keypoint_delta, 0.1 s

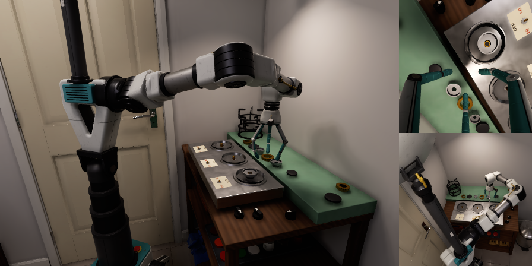R 283 408 884, -1 100 0, -68 -1 74, 76, tips 0 -44 200, 38 22 199, -38 22 199. Base. Camera 1335, -1 32 95, 100 3 0

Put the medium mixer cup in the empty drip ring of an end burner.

R540506534505499496499500503t500500500i500500500m500500500 B500500500
